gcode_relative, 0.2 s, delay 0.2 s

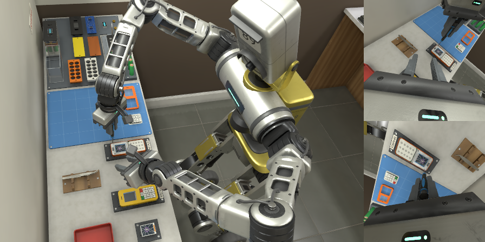R 465 -116 108, 0 0 -100, 78 63 0, 16. L 461 42 139, 37 -67 -64, -88 -48 0, 34. Base. Camera 572 534 1006, -30 -54 -78, -93 34 12

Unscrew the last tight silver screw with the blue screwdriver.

T1 G91 G1 X0.3 Y0.2 Z0.0 A-0.2 B0.1 C25.3 S0.3
